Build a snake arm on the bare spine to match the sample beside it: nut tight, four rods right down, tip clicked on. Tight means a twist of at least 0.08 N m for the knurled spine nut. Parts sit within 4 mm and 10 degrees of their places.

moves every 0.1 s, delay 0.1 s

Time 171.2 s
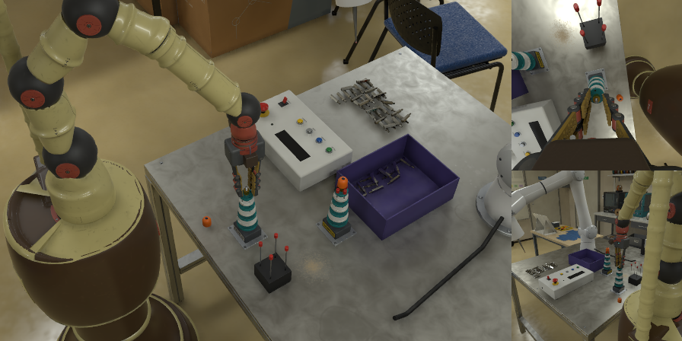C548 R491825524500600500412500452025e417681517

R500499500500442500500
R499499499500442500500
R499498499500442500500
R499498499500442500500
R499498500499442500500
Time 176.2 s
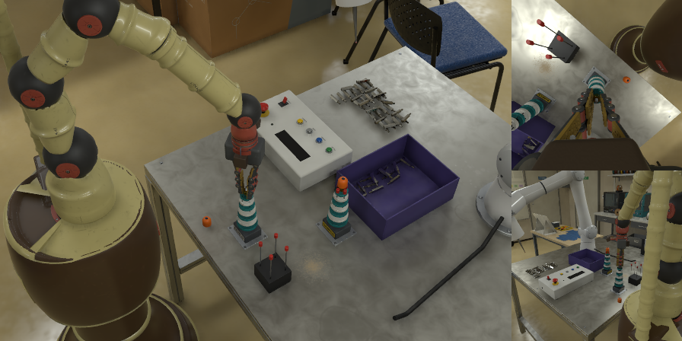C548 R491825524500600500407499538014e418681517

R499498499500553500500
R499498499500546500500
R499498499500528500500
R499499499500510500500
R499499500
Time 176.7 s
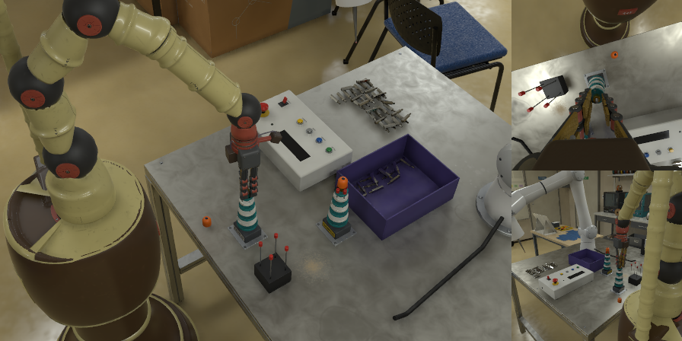C548 R491825524500600500468500595025e418681517

hold
hold
hold
R499499499500481500500
R499499499500461500500
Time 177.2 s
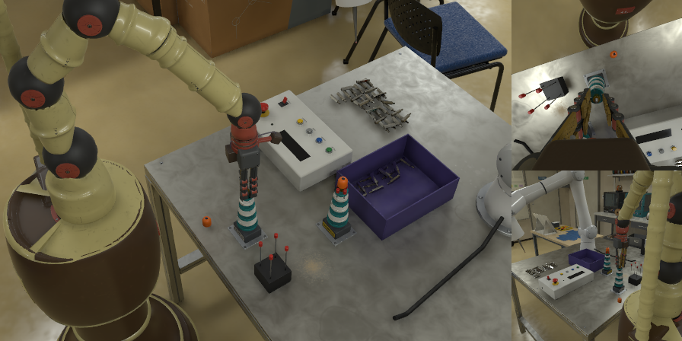C548 R491825524500600500466500594025e418681517

R499498499500449500500
R499498500500445500500
R499499500500443499500
R499499499500442500500
R499498499500442500500
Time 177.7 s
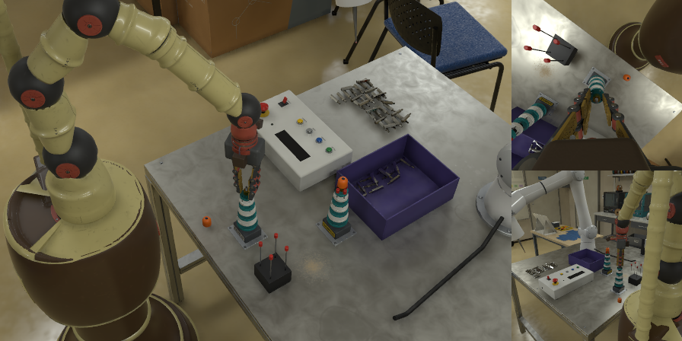C548 R491825524500600500403500525025e418681517

R500498499500442500500
R499499499500442500500
R499499499500442500500
R499499500500442500500
R499498500500442500500
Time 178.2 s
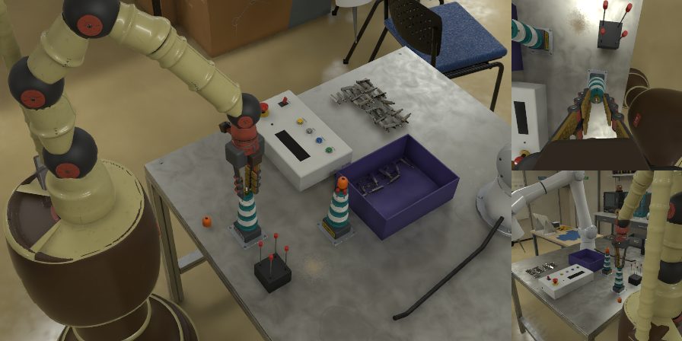C548 R491825524500600500432500427025e418681517

R499498500500442500500
R499499499500442500500
R499499499500442500500
R500499499500442500500
R500498500500442500500
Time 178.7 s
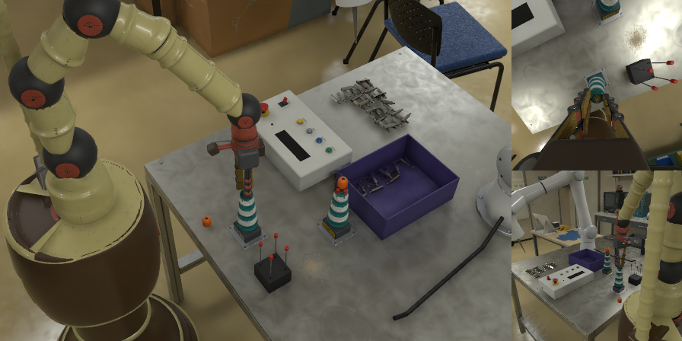C548 R491825524499600500532500405025e418681517

R499499500500442500500
R499499500500442499500
R499499500500443499500
R499498499500443500500
R499498499500442500500
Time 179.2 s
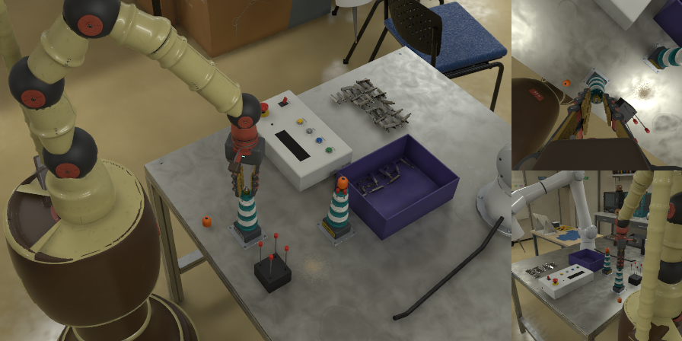C548 R492825524500600500598500483025e418681517

R499498500500442500500
R499499500500442499500
R499499500500442499500
R498499499500443500482
R499498499499447500500
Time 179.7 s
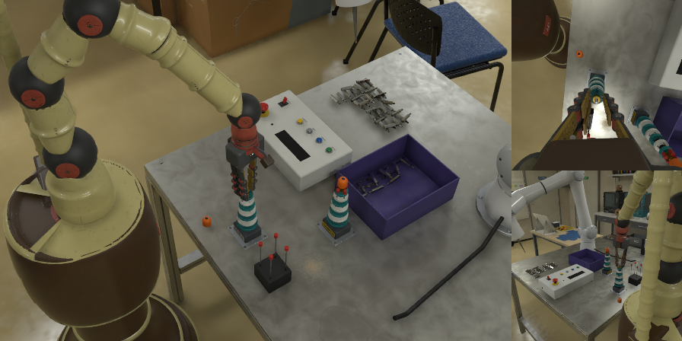C548 R491825524500600500562500578025e418681517

R499498499500454500500
R499498500500472500500
R499499500500490500500
hold
hold
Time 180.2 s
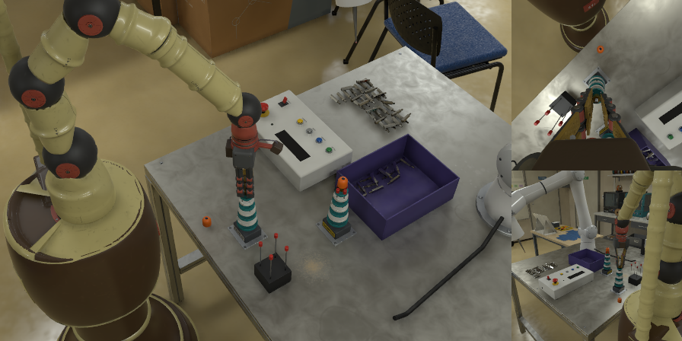C548 R491825524499600500512500599015e418681517

hold
hold
R499499499500518500500
R499499499500538500500
R499499499500550500500
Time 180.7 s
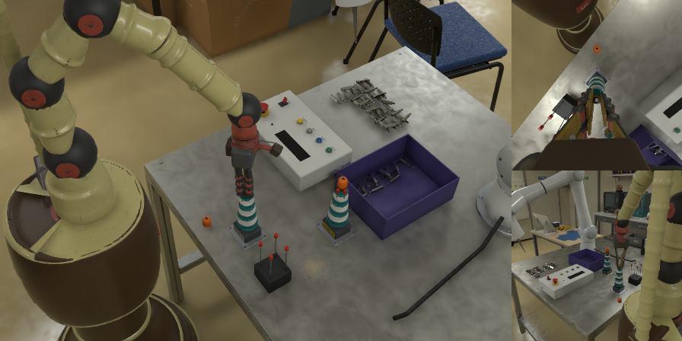C548 R491825524499600500530500595014e418681517

R499498499500554500500
R499498499500556500500
R499498499500556500500
R499498499500556500500
R499498499500557500500
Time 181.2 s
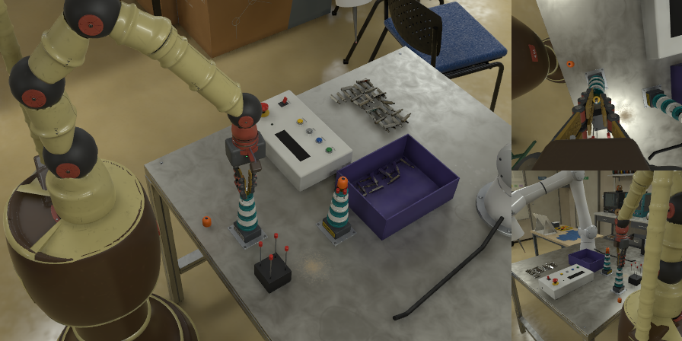C548 R492825524499600500597500526013e418681517

R499498499500557500500
R499498499500557500500
R499498500500557500500
R499498500500556500500
R499498500500556500500
